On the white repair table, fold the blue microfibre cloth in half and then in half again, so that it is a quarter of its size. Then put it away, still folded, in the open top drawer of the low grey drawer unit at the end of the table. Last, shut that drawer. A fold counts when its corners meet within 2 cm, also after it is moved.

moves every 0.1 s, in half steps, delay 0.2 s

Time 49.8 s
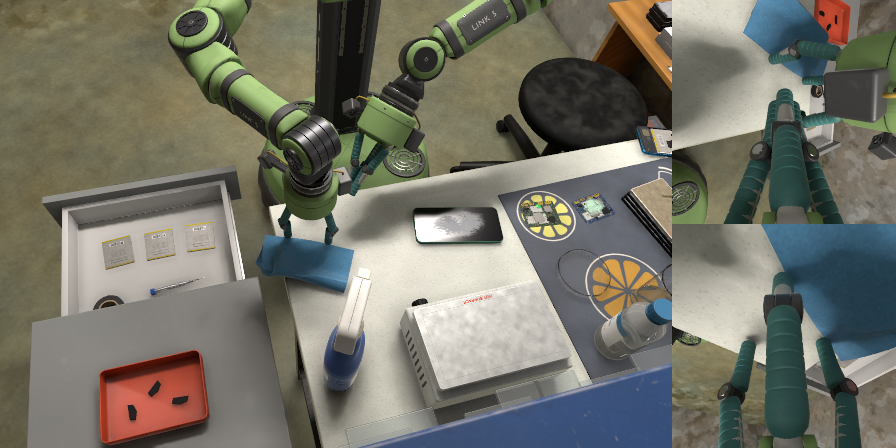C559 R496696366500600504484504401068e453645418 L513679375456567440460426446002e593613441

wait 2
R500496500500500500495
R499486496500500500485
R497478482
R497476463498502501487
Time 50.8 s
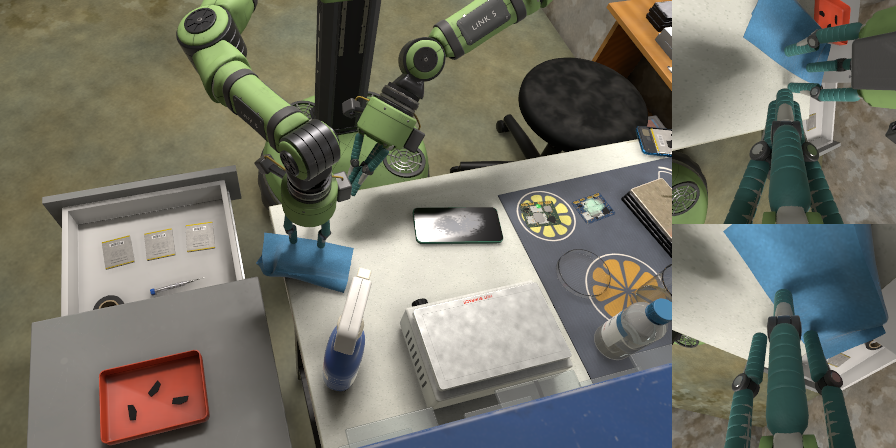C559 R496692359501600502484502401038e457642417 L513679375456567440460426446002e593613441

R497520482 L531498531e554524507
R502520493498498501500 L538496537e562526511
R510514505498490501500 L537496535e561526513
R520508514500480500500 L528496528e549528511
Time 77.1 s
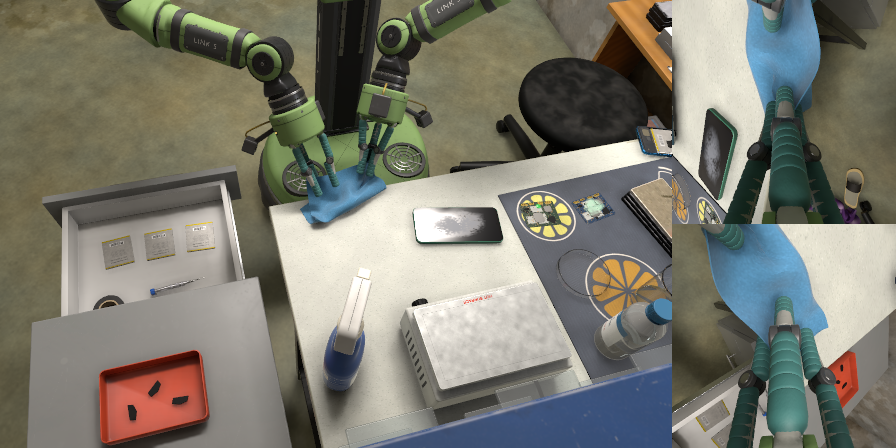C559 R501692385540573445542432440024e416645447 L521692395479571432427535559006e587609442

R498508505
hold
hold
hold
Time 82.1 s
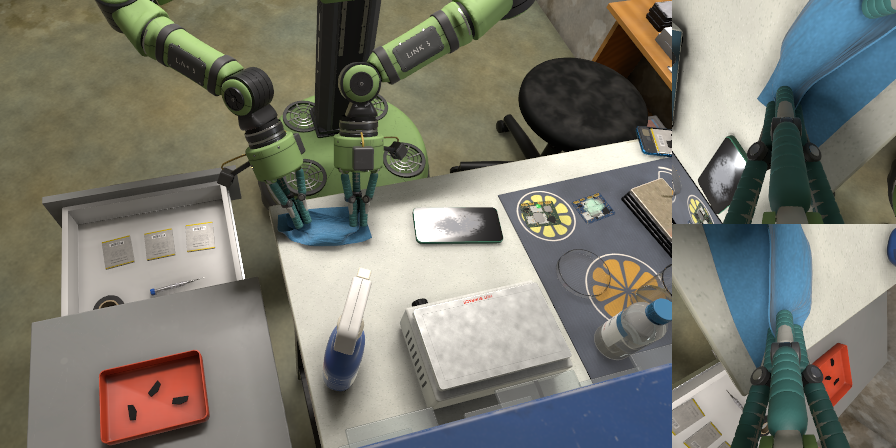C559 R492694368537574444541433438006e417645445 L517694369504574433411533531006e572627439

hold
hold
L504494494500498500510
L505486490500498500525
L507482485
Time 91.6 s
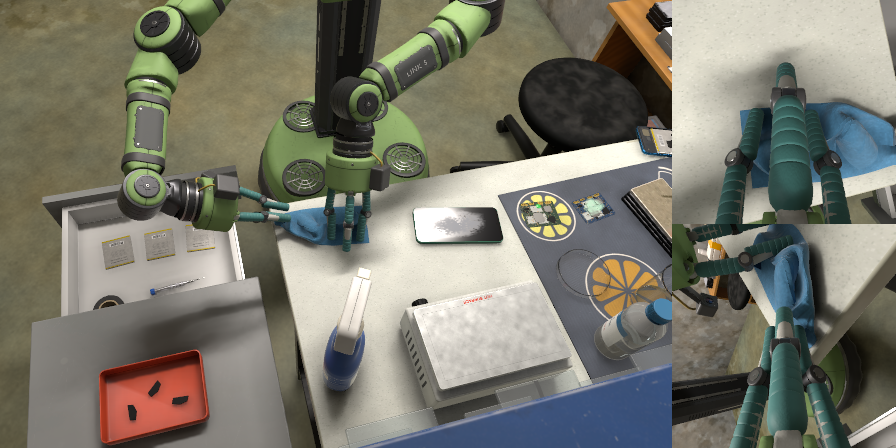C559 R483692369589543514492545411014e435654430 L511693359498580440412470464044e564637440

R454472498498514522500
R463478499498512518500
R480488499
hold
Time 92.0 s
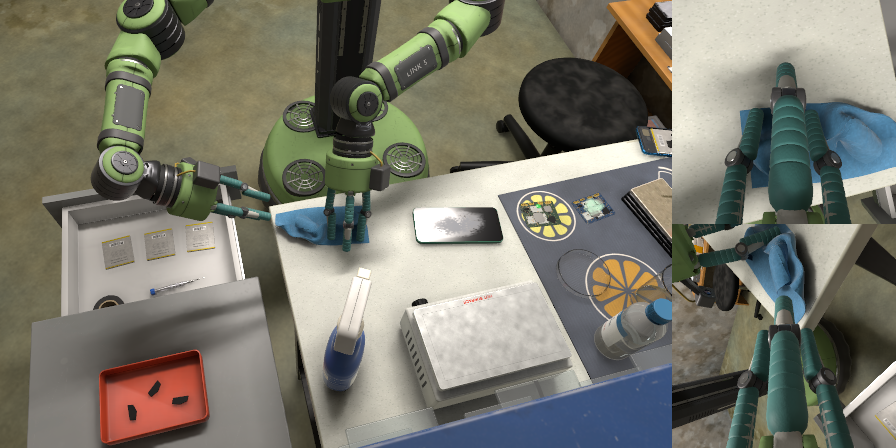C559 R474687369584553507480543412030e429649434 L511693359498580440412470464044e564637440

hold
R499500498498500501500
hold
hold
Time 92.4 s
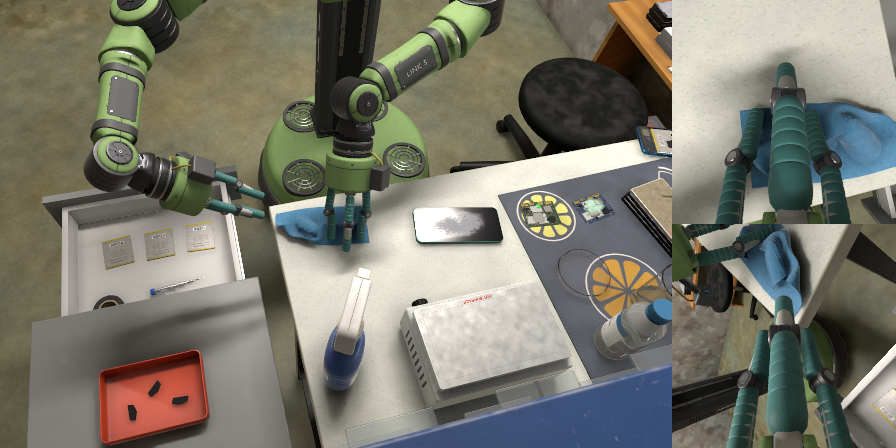C559 R472686369583556505478542412030e426648435 L511693359498580440412470464044e564637440

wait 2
L500504500
L499504509
L498504518502496499500
L498504529502494499500
L498502533501494502500e517484494
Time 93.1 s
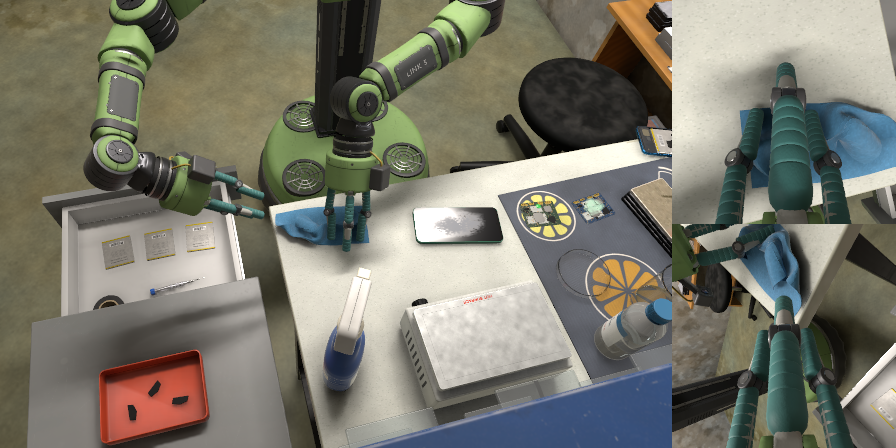C559 R472686369583556505477541412030e426648436 L511694360498580440412470464044e564637440

L497502537501492502500e520482497
L500502539501492502500e518484495
L498502539500492500500e514494497
L500502539500492500500e514496497
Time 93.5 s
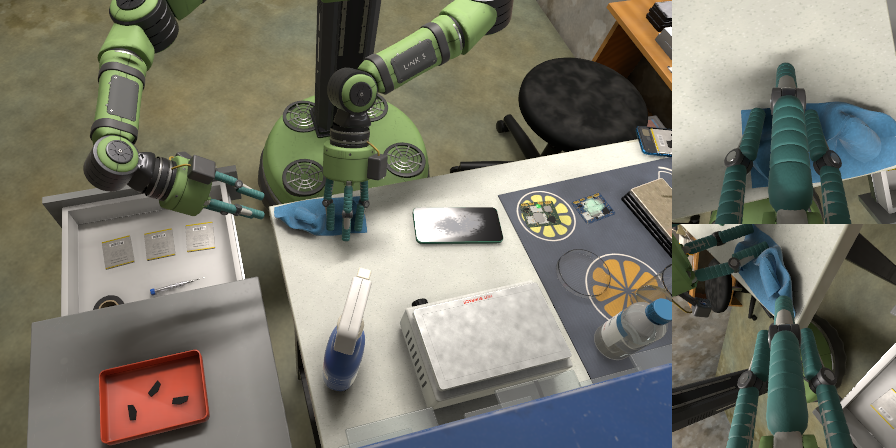C559 R472686369583556505477541412030e426647436 L511694365500580440413470460044e567635439

L497502537500492500500e513494499
L497502537503492501500
L498502539502492499500
L497502537502492499500
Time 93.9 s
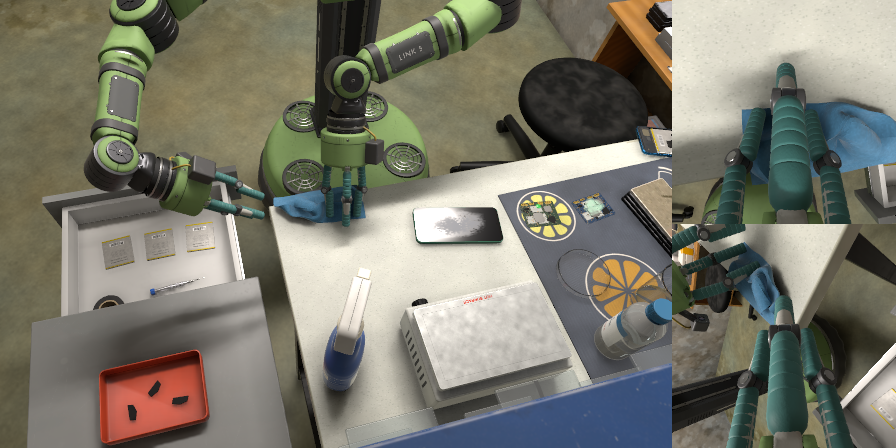C559 R472686369583556505477541412030e426648436 L511694372503580440415470456044e570633439

L498502533500494500500
L500502528501494502500
L500500517
hold
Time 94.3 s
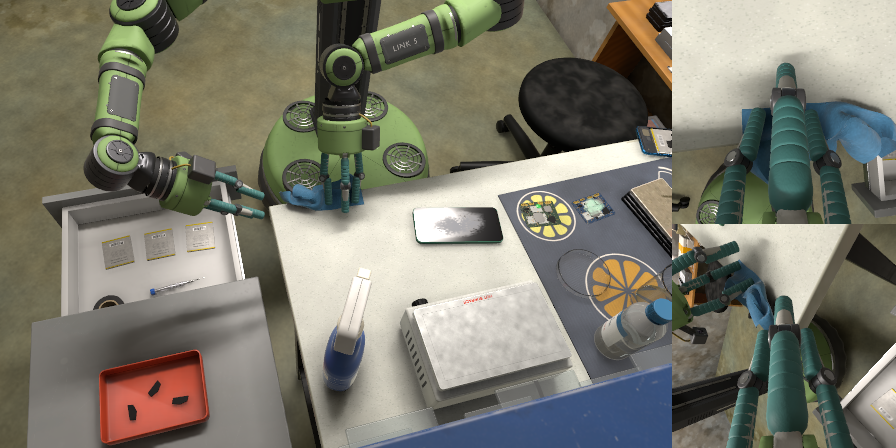C559 R472686369583556505477541412030e426648436 L511694379506580440417471452044e570633439

hold
hold
L500502500
hold
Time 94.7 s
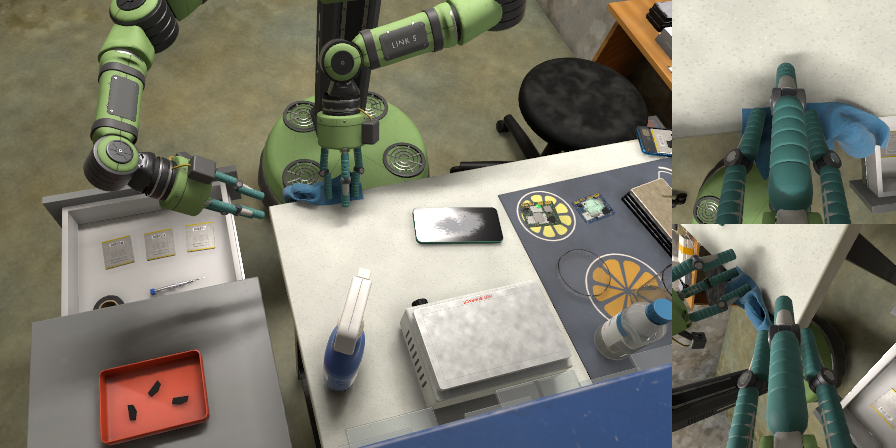C559 R472686369583556505477541412030e426648436 L511694381506580441418470451044e571632439

hold
hold
hold
hold
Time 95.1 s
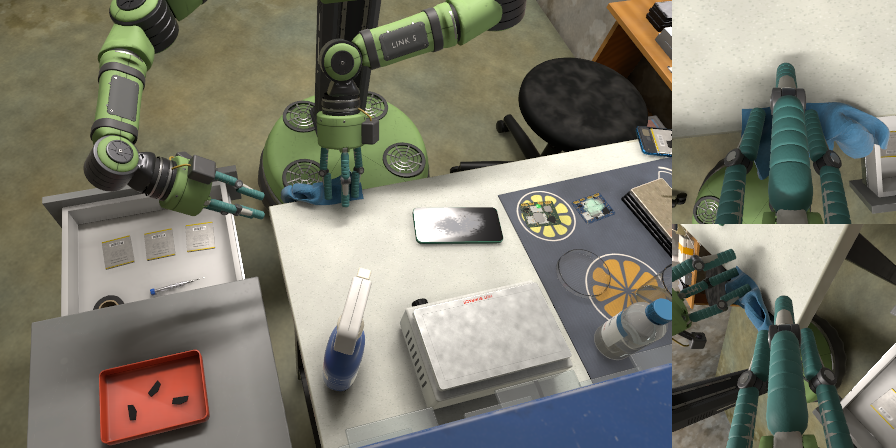C559 R472686369583556505477541412030e426648436 L511694381506580441418470451044e571632439

hold
hold
hold
hold
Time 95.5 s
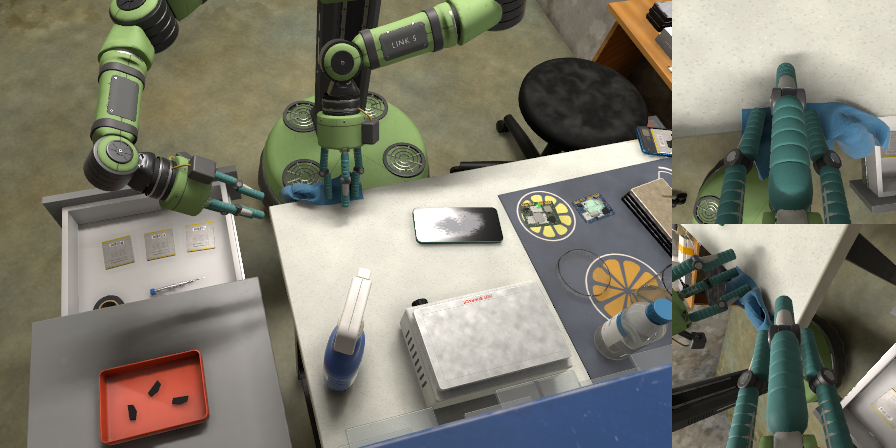C559 R472686369583556505477541412030e426648436 L511694381506580441418470451044e571632439

hold
hold
hold
hold
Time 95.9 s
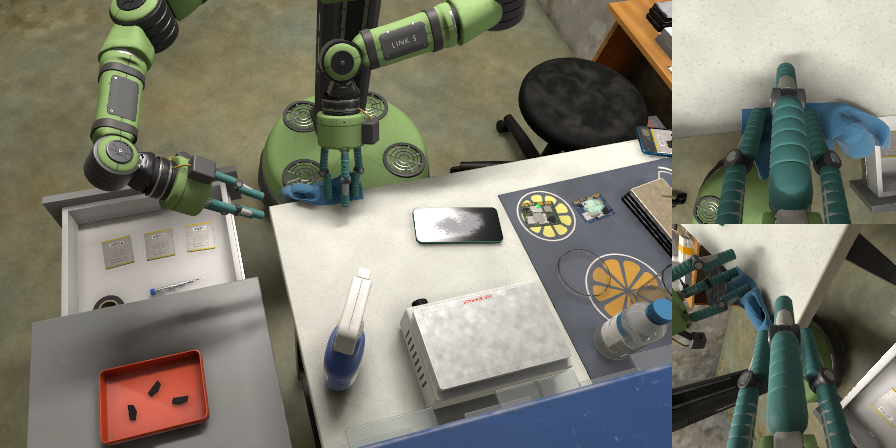C559 R472686369583556505477541412030e426648436 L511694381506580441418470451044e571632439

hold
hold
hold
hold
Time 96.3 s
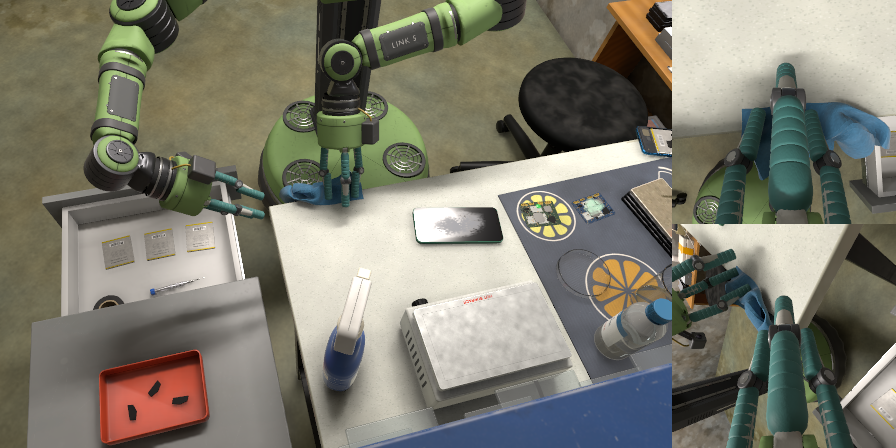C559 R472686369583556505477541412030e426648436 L511694381506580441418470451044e571632439

hold
R498502511502502499505e486494514
R495506527501506497522e465490532
R492514557500514496500
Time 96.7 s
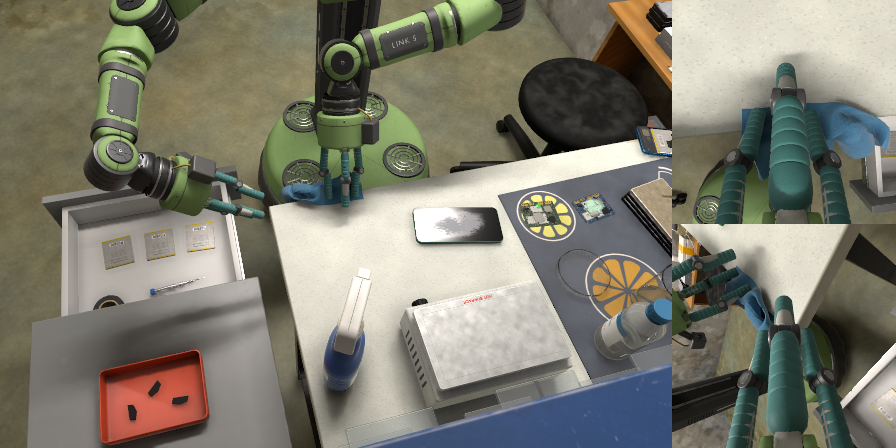C559 R472686369583556505477541412030e426648436 L511694381506580441418470451044e571632439

R491520578500520494514
R496532591499526492500
R506538588501530491506
R507538570502526493500 L500502500
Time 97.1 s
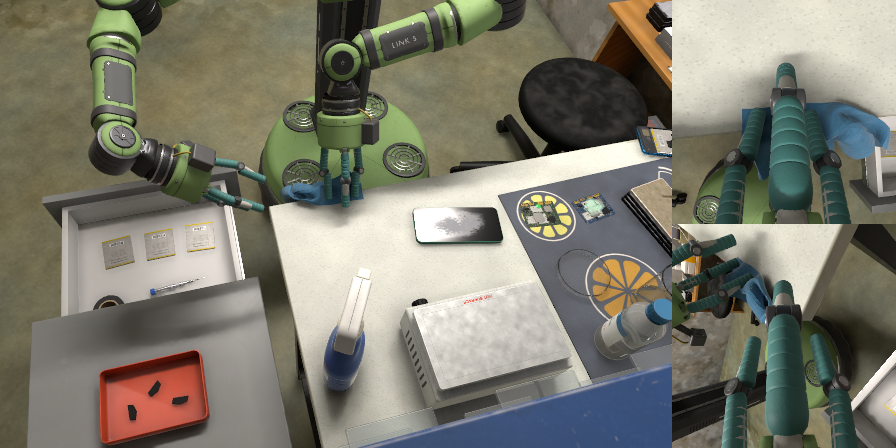C559 R471688375584555501473542413055e416646446 L511694381506580441418470451044e571632439

R506526545500518496500
R502514523
hold
hold
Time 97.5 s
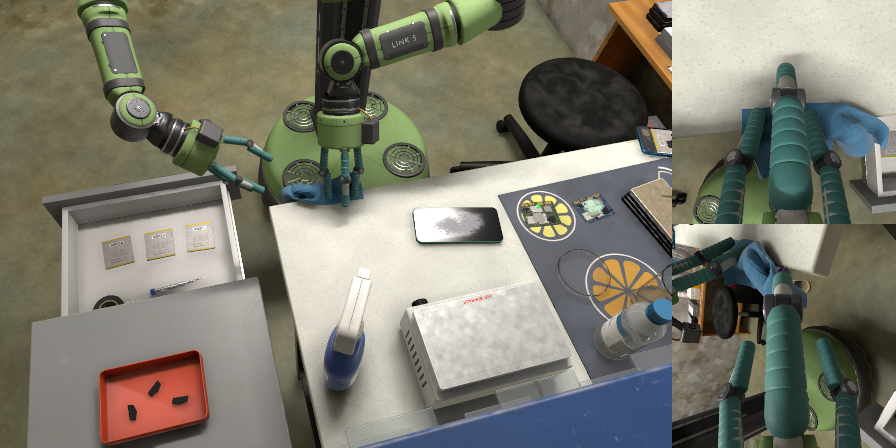C559 R472694390585551486461543419068e408639461 L511694381506580441418470451044e571632439

hold
hold
hold
hold
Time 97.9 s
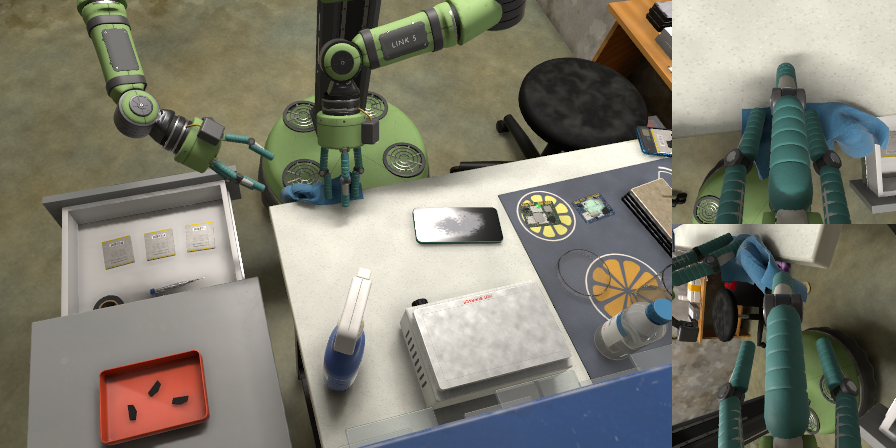C559 R472695392585550484459543419068e407638462 L511694381506580441418470451044e571632439

hold
hold
hold
hold
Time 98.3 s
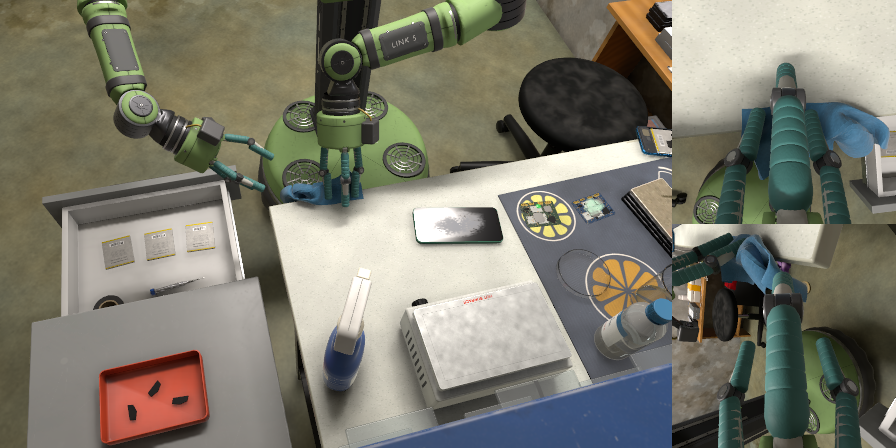C559 R472695392585550484460543419068e407638462 L511694381506580441418470451044e571632439

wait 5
L500502489500502500500
L502502478498506501500
L505502464498510501500
L509502452496512500500
L509502445496514500500
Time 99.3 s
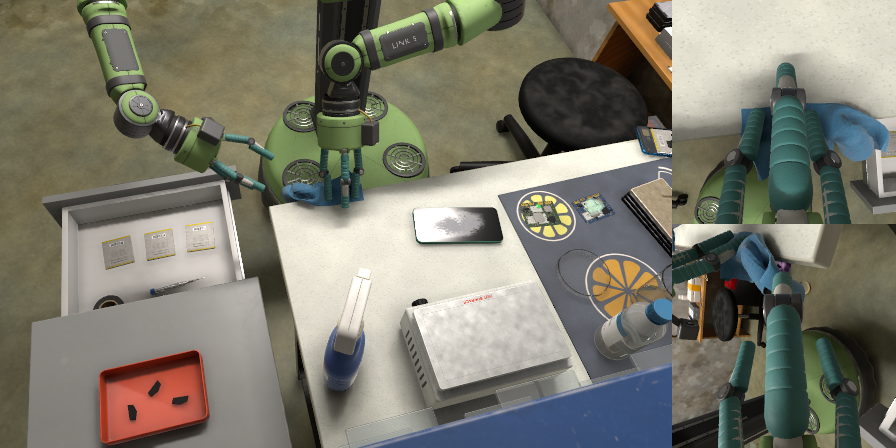C559 R472695392585550484460543419068e407638462 L511694380506580441417470452044e571632439

L507502446496516500500
L506502453496522501500e510500498
L503502458494530502500e523500498
L502502461494536502500
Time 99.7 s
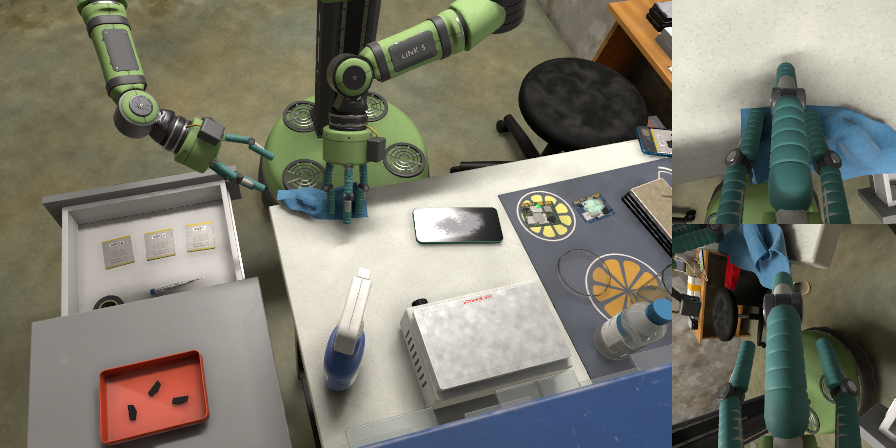C559 R472695392585550484460543419068e407638462 L512694371501579439414470460044e571634439

L503502463494538502500
L499502464494540502500
L499502464494540502500
L499502468494536502500
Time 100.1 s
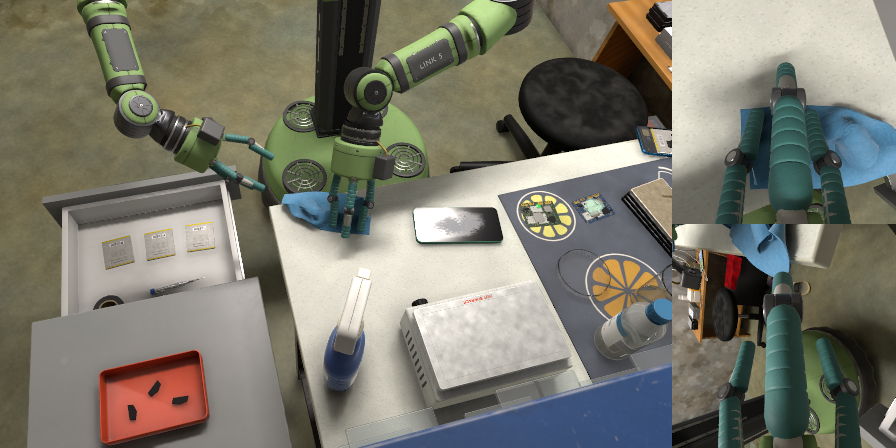C559 R472695392585550484460543419068e407638462 L512693364487577438408468479044e575634438

L500500472494530502500
L501490480496520501500
L503474490
R506490500501500508500 L507456502502502499500
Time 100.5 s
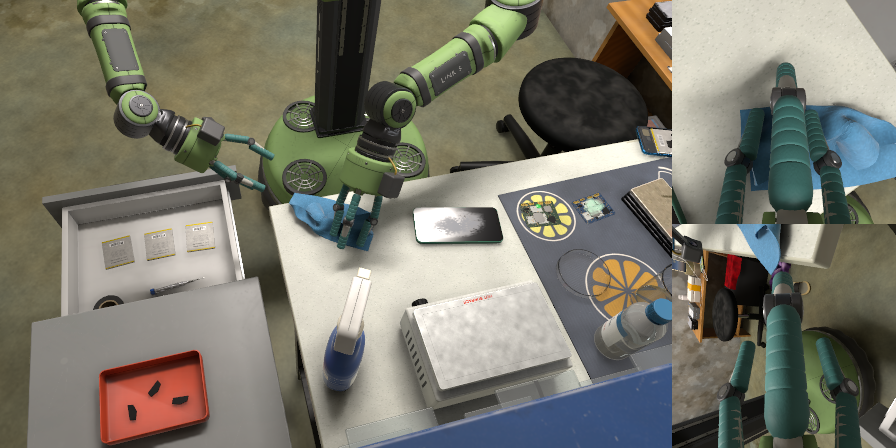C559 R473695392585550484460543419068e407638462 L512693359473575440406467501044e579637438

R513480499505502518500 L515442516505500496503
R521466498505502530500e500490504 L536438538512500493500e543444501
R523458498508504538497e501494497 L555440560522500490500
R525454497507504542500e504498488 L566448571525500488500
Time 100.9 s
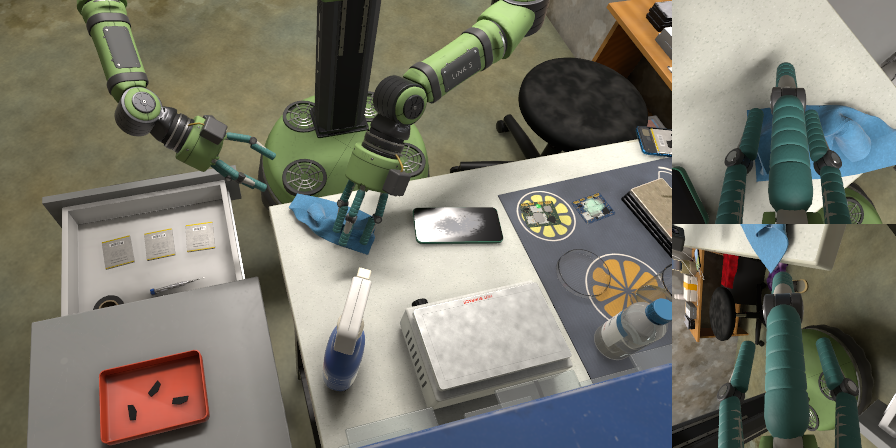C559 R474694392583554485458542420068e407637462 L513687359471575441406467505044e581634438

R527454498508504544500e510502470 L561454571525498488500
R527462498507500542500 L551468562528492489500
R527470498505496541500 L542480555532482490500
R524480502503488537500 L536490550537476490500
